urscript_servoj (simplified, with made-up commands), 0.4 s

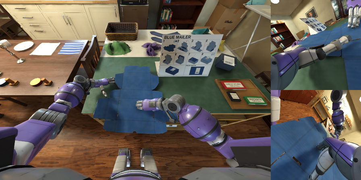R joints 13 37 -34 116 49 -53 -60, 327 -74 13, 35 2 -94, 1 100 3, 96, tips 13 -15 122, 20 105 124, 4 106 125, -13 107 122. L joints 40 27 -20 52 89 -61 -78, 496 204 -30, 3 -30 -95, -56 79 -26, 96, tips 123 -18 43, 26 -140 101, 3 -153 103, -18 -145 97. Torso joints 516. Base. Head 0 57. Camera 98 1 578, 54 0 -84, 0 -100 0
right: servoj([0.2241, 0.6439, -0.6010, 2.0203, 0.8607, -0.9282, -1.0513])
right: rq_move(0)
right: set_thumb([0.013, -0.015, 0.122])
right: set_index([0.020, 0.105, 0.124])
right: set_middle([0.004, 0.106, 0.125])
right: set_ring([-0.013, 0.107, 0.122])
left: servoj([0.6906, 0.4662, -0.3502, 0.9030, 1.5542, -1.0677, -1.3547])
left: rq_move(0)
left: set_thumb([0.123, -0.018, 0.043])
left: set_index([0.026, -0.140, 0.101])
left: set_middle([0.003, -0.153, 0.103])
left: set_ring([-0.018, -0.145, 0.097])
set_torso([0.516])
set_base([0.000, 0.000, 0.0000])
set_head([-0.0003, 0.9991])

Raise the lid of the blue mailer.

right: servoj([0.2258, 0.6462, -0.6052, 1.9798, 0.8979, -0.8995, -1.0906])
right: rq_move(13)
right: set_thumb([0.018, -0.006, 0.125])
right: set_index([0.024, 0.106, 0.124])
left: servoj([0.7016, 0.4444, -0.3930, 0.9962, 1.4991, -1.0622, -1.2743])
left: set_index([0.027, -0.143, 0.097])
left: set_middle([0.004, -0.153, 0.102])
set_base([0.000, 0.000, -0.0001])
